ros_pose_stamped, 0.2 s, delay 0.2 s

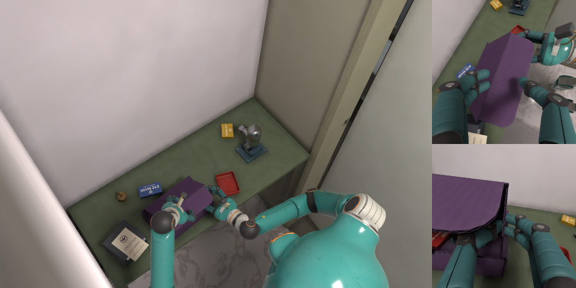R 525 -50 105, 98 -6 -20, -3 -99 15, 0, tips 0 -8 144, 12 7 145, -12 5 145. L 512 79 200, 23 -56 -80, -97 -20 -14, 48, tips 0 33 145, 12 -32 146, -12 -32 146. Base. Camera 13 509 1660, 34 -41 -85, -73 -68 3
right_pose: {position: {x: 0.5255, y: -0.0500, z: 0.1053}, orientation: {x: 0.775, y: 0.037, z: 0.627, w: 0.069}}
right_gripper: {position: 0.0000}
right_thumb: {thumb_x: 0.0000, thumb_y: -0.0081, thumb_z: 0.1440}
right_index: {index_x: 0.0115, index_y: 0.0074, index_z: 0.1454}
right_middle: {middle_x: -0.0115, middle_y: 0.0049, middle_z: 0.1446}
left_pose: {position: {x: 0.5118, y: 0.0793, z: 0.2001}, orientation: {x: 0.720, y: -0.616, z: 0.285, w: 0.144}}
left_gripper: {position: 0.0481}
left_thumb: {thumb_x: 0.0000, thumb_y: 0.0331, thumb_z: 0.1453}
left_index: {index_x: 0.0115, index_y: -0.0322, index_z: 0.1462}
left_middle: {middle_x: -0.0115, middle_y: -0.0320, middle_z: 0.1465}
base: {forward: 0.0000, left: 0.0000, turn_left: 0.000}

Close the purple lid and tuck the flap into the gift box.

right_pose: {position: {x: 0.5256, y: -0.0502, z: 0.1040}, orientation: {x: 0.776, y: 0.040, z: 0.626, w: 0.070}}
right_thumb: {thumb_x: 0.0000, thumb_y: 0.0136, thumb_z: 0.1314}
right_index: {index_x: 0.0115, index_y: -0.0159, index_z: 0.1329}
right_middle: {middle_x: -0.0115, middle_y: -0.0041, middle_z: 0.1406}
left_pose: {position: {x: 0.5244, y: 0.0583, z: 0.2012}, orientation: {x: 0.638, y: -0.711, z: 0.216, w: 0.201}}
left_gripper: {position: 0.0479}
left_thumb: {thumb_x: 0.0000, thumb_y: 0.0325, thumb_z: 0.1453}
left_index: {index_x: 0.0115, index_y: -0.0320, index_z: 0.1462}
left_middle: {middle_x: -0.0115, middle_y: -0.0324, middle_z: 0.1465}
base: {forward: 0.0002, left: 0.0002, turn_left: 0.000}
